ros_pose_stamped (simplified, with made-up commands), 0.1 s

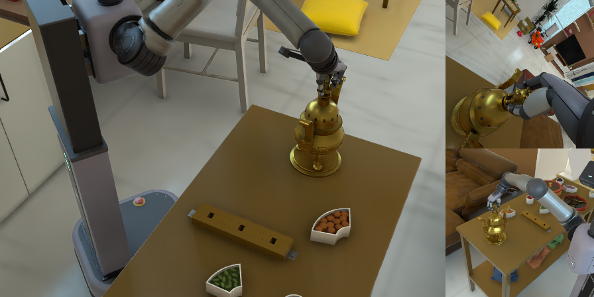R 454 -414 243, -1 1 -100, 94 34 0, 16, tips 12 21 104, 20 47 105, 5 51 105, -9 36 47. Base. Camera -262 -1276 1071, 32 65 -69, 89 -45 -1
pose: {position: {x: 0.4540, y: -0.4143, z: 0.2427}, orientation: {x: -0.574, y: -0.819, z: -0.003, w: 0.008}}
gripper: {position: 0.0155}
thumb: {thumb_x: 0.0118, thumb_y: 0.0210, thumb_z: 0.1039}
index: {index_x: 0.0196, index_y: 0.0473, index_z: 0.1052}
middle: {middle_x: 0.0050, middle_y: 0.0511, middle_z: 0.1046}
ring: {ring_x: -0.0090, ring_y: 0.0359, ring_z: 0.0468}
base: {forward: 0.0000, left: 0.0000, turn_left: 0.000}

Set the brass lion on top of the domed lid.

pose: {position: {x: 0.4532, y: -0.4145, z: 0.2276}, orientation: {x: -0.576, y: -0.817, z: -0.006, w: 0.011}}
gripper: {position: 0.0005}
thumb: {thumb_x: 0.0127, thumb_y: 0.0324, thumb_z: 0.1012}
index: {index_x: 0.0189, index_y: 0.0411, index_z: 0.1028}
middle: {middle_x: 0.0045, middle_y: 0.0468, middle_z: 0.1030}
ring: {ring_x: -0.0091, ring_y: 0.0360, ring_z: 0.0467}
base: {forward: -0.0001, left: 0.0000, turn_left: 0.000}
